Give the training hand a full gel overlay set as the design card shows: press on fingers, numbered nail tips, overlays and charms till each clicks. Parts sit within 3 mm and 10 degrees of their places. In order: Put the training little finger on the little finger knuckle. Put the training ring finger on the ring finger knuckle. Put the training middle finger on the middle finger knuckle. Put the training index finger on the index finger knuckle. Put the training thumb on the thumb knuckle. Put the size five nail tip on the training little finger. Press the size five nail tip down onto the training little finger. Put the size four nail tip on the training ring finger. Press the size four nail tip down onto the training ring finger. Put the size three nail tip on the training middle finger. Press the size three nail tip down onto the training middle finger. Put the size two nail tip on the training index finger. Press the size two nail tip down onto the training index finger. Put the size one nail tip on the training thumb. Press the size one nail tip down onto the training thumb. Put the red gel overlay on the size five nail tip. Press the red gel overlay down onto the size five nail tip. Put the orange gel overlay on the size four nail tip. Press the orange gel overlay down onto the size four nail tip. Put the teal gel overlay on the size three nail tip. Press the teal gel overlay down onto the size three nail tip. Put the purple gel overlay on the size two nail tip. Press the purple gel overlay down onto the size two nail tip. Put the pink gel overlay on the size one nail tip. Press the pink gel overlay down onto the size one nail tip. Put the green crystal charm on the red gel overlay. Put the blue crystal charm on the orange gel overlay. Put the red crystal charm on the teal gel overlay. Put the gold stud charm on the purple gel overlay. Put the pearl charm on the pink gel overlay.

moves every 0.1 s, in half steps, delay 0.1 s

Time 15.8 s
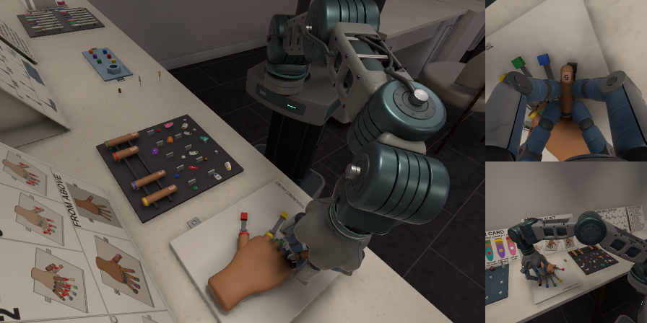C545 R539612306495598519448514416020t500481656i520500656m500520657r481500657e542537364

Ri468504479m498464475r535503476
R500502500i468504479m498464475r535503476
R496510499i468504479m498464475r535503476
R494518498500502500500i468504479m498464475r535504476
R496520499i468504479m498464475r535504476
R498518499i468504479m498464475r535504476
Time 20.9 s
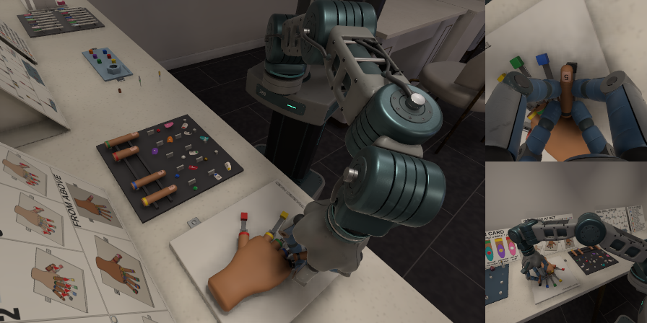C545 R539614306495598520448514416020t500481656i520500656m500520657r481500657e541538364

R500518500i469504480m497464475r536504475
R500516500i469504480m497464475r536504475
R498514499t499517492i469505480m497464475r536504475
Rt499517492i469505480m497464475r536504475
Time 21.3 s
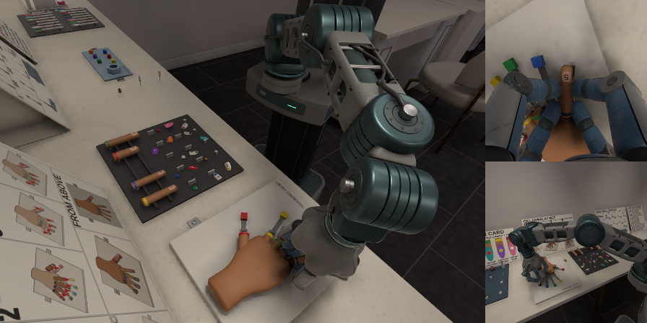C545 R539617306495598519449514415020t500481656i520500656m500520657r481500657e541540364

Rt499517492i469505480m497464475r536504475
Rt499517491i469505480m497464475r536504475
Rt499517491i469505480m497464475r536504475
Rt499517491i469505480m497464475r536504475
R498504499t499517492i469505480m497464475r536504475
R498492499t499516492i469505480m497464475r536504475
R498482499t499516492i469505480m497464475r536504475
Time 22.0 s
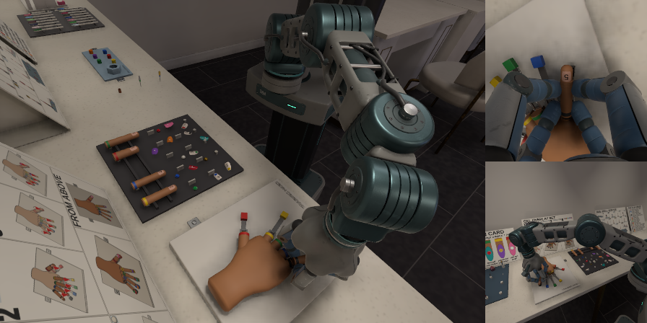C545 R539617306495598519449514415020t500481656i520500656m500520657r481500657e541539364

R500478500i469505480m497464475r536504475
R502484501t499517492i469505480m497464475r536504475
R502490501t499517492i469505480m497464475r536504475
R500494500t499516492i469505480m497464475r536504475
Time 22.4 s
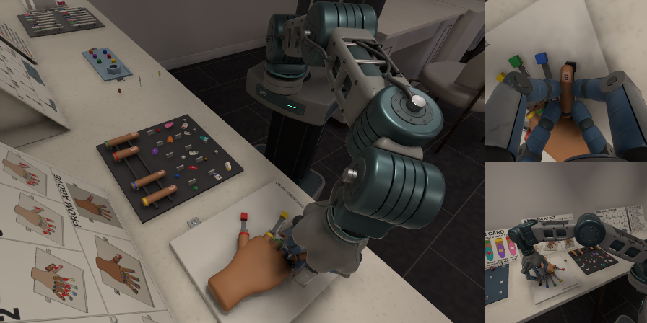C545 R539613306495598520449514415020t500481656i520500656m500520657r481500657e542539364

Rt499516491i469505480m497464475r536505475
Rt499516491i469505480m497464475r536505475
R502500501t499516492i469505480m497464475r536505475
Rt499516492i469505480m497464475r536505475
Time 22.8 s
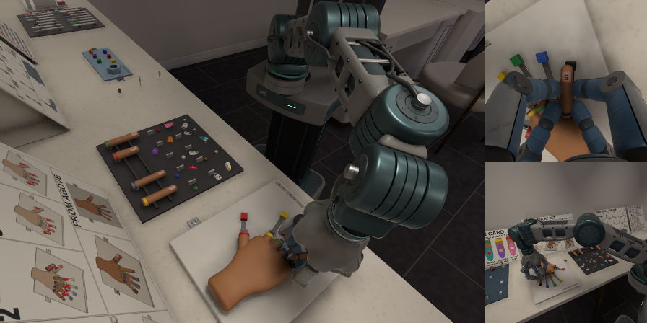C545 R539613306495598520449514415020t500481656i520500656m500520657r481500657e543538363

Rt499516492i469505480m497464475r536505475
R498502499t499514493i472505482m497466477r533505477
R496506492494500498500t499511495i476505486m496470481r530505481e463520509
R498510499489500498500t499508496i480505489m496473484r526505484e434536530
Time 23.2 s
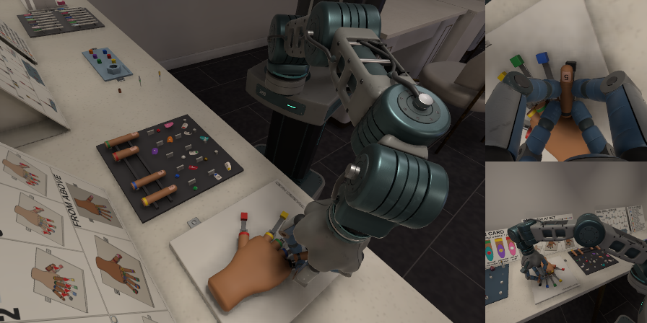C545 R539613306495598520449514415020t500481656i520500656m500520657r481500657e543539363

R493510510488502497500t499507497i482506490m496475486r524505486e431530543
R499508509486502496500t499506498i483506491m496476487r523505487e445524535
R503506502491500496500t499506498i484506492m496477487r522505488e467516521
Rt499506498i485506492m496478488r521505488
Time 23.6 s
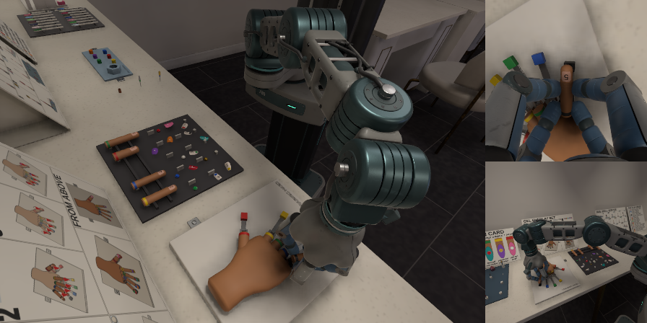C545 R539615306496599511448508415021t500480657i521500656m500520657r480500657e532543370

Rt499506498i485506493m496478488r521505489
Rt499506498i485506493m496479488r521505489
Rt499505498i486506493m496479489r520505489
Rt499505498i486506493m496479489r520505489
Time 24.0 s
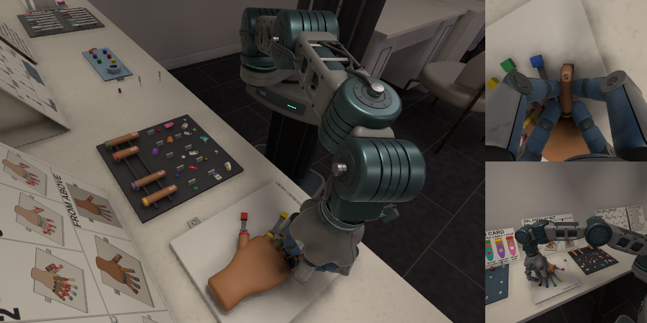C545 R539615306497599510449507414021t500480657i521500657m500520657r480500657e530544371

Rt499505498i486506493m496479489r520505489
R500502500t499505498i486506493m496479489r520505489
R497506501500502500500t499505498i486506493m496479489r520505489
R497508501t499505498i486506493m496479489r520505489
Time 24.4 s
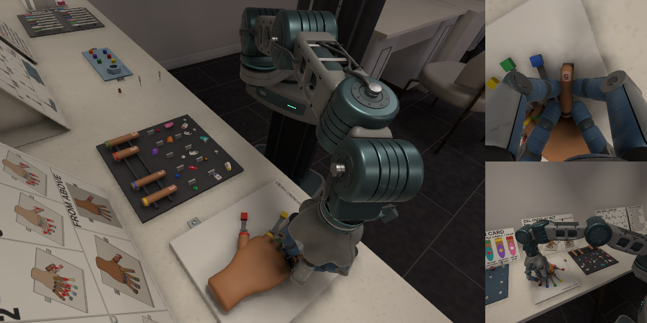C545 R539616306497599510448507415021t500480657i521500657m500520657r480500657e530544371

R500510500t499505498i486506493m496479489r520505489
R500510500t499505498i486506493m496480489r520505489
R500510500t499505498i486506493m496480489r520505490
R500510500t499505498i486506493m496480489r519505490
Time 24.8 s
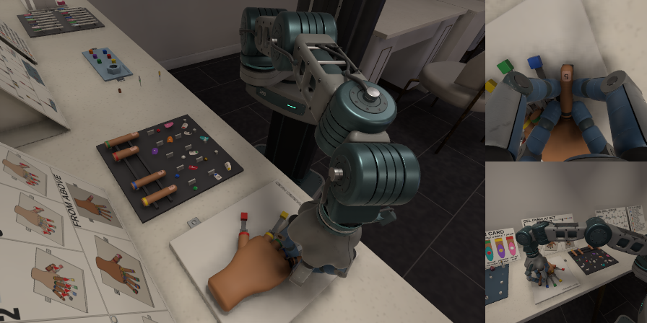C545 R539617306497599510448507415021t500480657i521500657m500520657r480500657e530545371

Rt499505498i486506493m496479489r519505490
Rt499505498i486506493m496479489r519505490
Rt499505498i486506493m496480489r519505490
Rt499505498i486506493m496480489r519505490
Rt499510495i479506488m496469480r526505485
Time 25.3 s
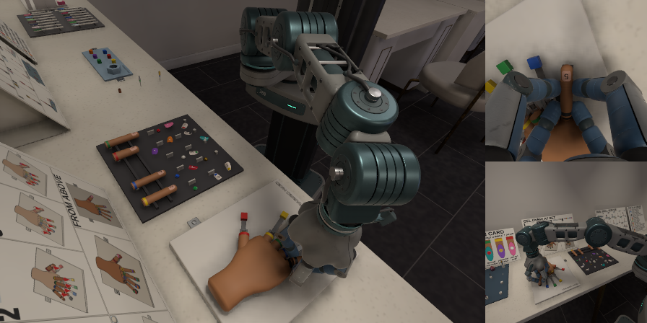C545 R539617306497600510447507415021t500480657i521500657m500520657r480500657e530545371

Rt499517491i469505481m496461472r535505477
Rt499518491i469505480m496460471r535505476
R498512499503500499500t499517491i469505480m496464475r535505476
R498514499504498498500t499517491i469505480m496464475r535505476
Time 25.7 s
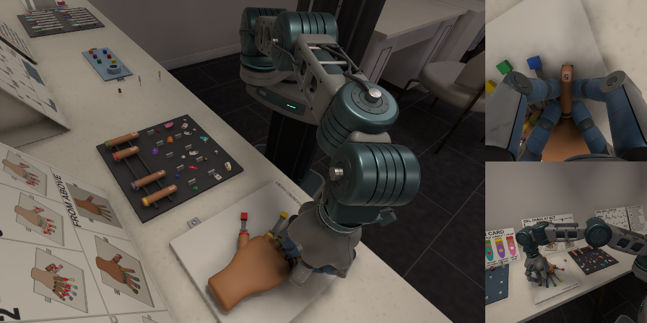C545 R539617306497599510447507415020t500481656i520500656m500520657r481500656e530545371

R497518501t499517491i469505480m496464475r535505476
R497522501502498497500t499516491i469505480m496464475r535505476
Rt499516491i469505480m496464475r534505476
Rt500521487i467500478m500465477r533500478
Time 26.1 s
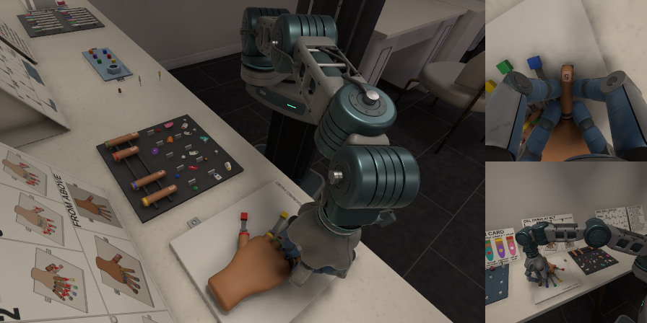C545 R539618306498599511448508415019t500481656i520500656m500520657r482500656e530546370

hold
hold
R499522502501498496500
R499526502499498494500
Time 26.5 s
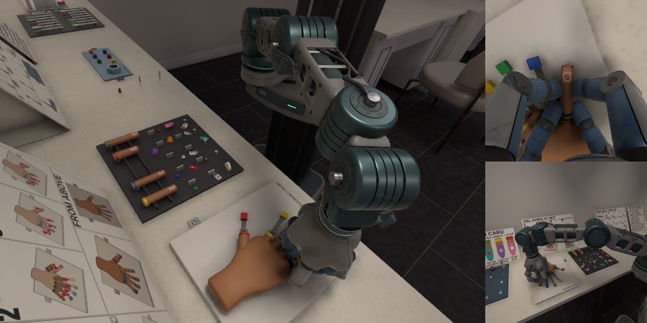C545 R539618306497599511447508415019t500482655i520500656m500520657r482500655e530546370

R499528502
R497532501
R497532501502498494500
hold
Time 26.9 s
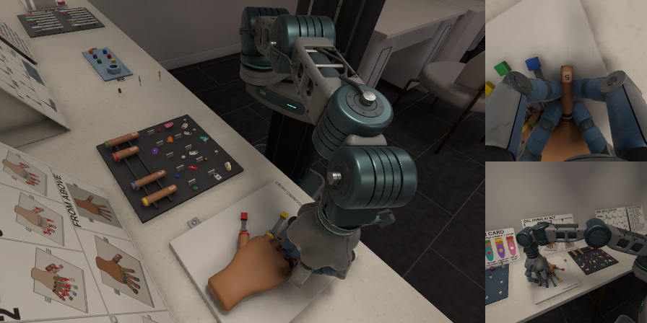C545 R539618306498600510447507415019t500482655i520500656m500520657r482500655e530547370

hold
hold
R497514501t500510495i482500491m500481490r517500491
R497500501t500501500i501500500m500501500r501500500
R497490501501498496500t500498500i502500500m500502500r498500500
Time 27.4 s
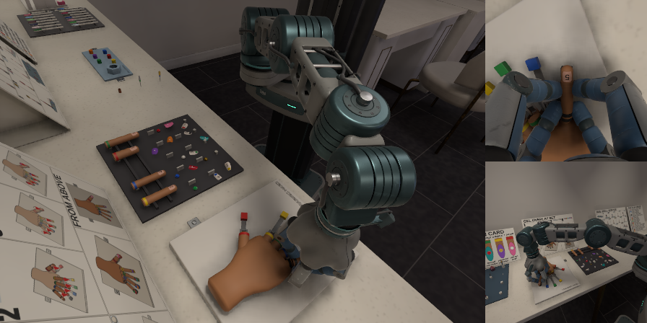C545 R539618306498599510447508415020t500482655i521500657m500521657r482500655e529546370

R497482501498498496500
R497476501494498494500
R499476502490500493500
R501482506488500492500
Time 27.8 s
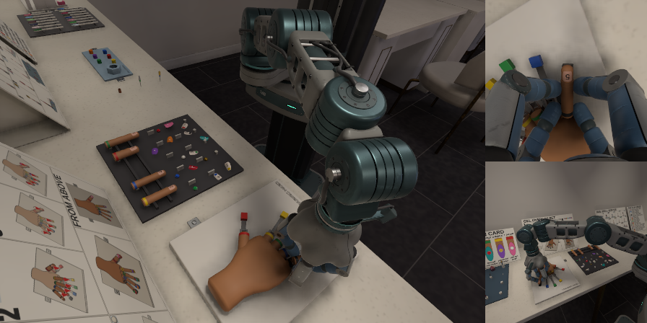C545 R539615306500600509448508415025t500480655i524500657m500524657r480500655e527543371

R503488507488500492500i499500499e476484529
hold
Rm500498499
Rr501500499
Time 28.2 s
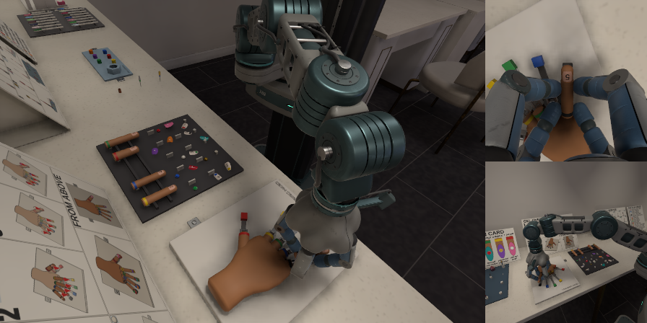C545 R539612307504600501448503415025t500480655i524500657m500524657r480500655e523540376

Ri498500499
Rm500498499
hold
Rt500497501i499500500r497500501
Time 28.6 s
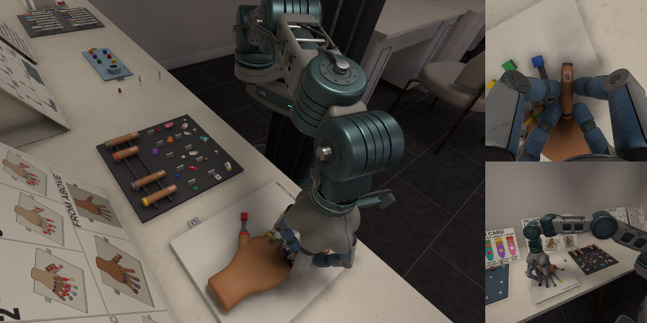C545 R539612307505600502448504415025t500480655i524500656m500523657r480500655e523540376

Rt500501500i494500498m500492497r503500500
R498496499t500505498i489500495m500487494r509500497
R496480502498500499500t500508497i488500495m500486494r512500495
R487464508
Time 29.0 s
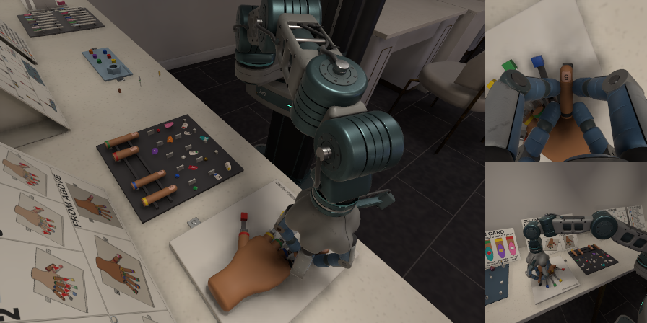C545 R539612307505600502448504415024t500479656i522500656m500522657r479500656e523540376

R461462522500496500500
R433468535502490501500m500488495
R407478549502488501500
R392484560499486502500e436486563
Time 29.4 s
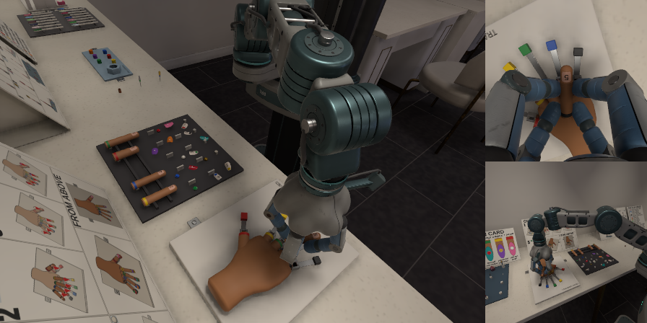C545 R532605310505600501451503413023t500480656i521500656m500521656r480500655e518535381

R387488561499486502500e436492568
R386492563501486503500e442496565
R387498561502484501500e443498560
R388500563502484501500
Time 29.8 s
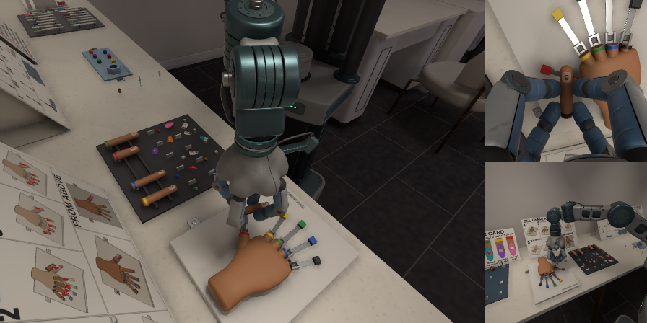C545 R508602323503600501460502408023t500480656i521500656m500521657r480500655e505533394

R386500563499486502500
R387504561499486502500i490499495m499488494r511499494
R387508561501486503500i490499495m499488494r511499494
R387512561501486503500i490499496m499488495r511499495e457504546
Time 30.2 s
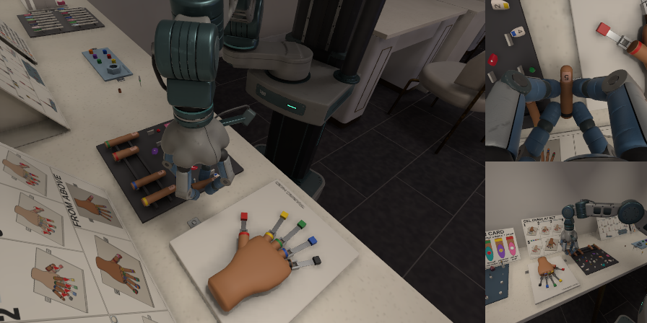C545 R485603336502600500470501404023t500480656i521500656m500521657r480500655e495531407

R387514561499484502500i490499496m499489495r511499495e454508547
R390518561499486502500i490499496m498489495r511499495e454512539
R398524555501488503500i490498496m498488495r511498495
R410528548501488503500i490498496m498488495r511498495
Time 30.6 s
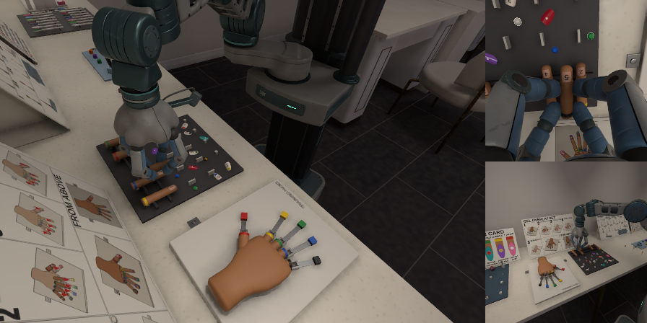C545 R461606349501600500481500402023t500480656i521500656m500522657r480500655e485533417

R428534539499490502500i490498496m498488495r511498495
R447536529499494502500i490498496m498488495r511498495
R470536516i490498495m498488494r511498494
R488532507500498500500i490498495m498488494r511498494
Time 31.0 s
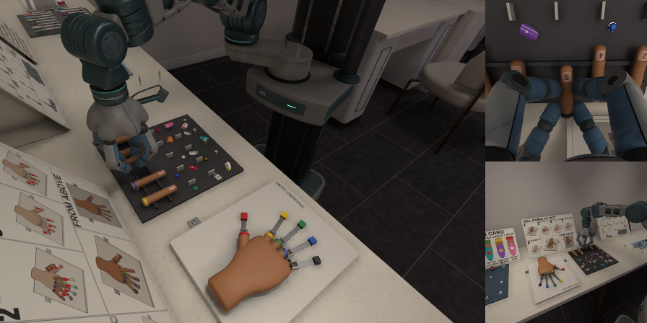C545 R445612358500600500488500401023t500480656i521500656m500521657r480500655e478535421

R497518501i490498496m498489495r511498495
Ri491498496m498489495r511498495
R502500501i491498496m498489495r511498495
Ri490498496m498489495r511498495
